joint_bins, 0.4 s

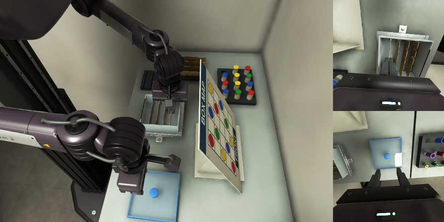R joints -34 -1 1 122 -2 -88 0, 276 -228 142, -1 0 -100, -1 -100 0, 46. L joints -8 10 -32 93 -24 -80 -34, 324 55 63, 0 0 -100, -100 1 0, 0. Torso joints 945. Base. Camera 392 -420 708, -11 58 -80, 99 11 -5

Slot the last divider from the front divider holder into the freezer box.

128 128 128 128 128 128 128 106 133 130 122 116 132 138 129 1 128 128 128 128
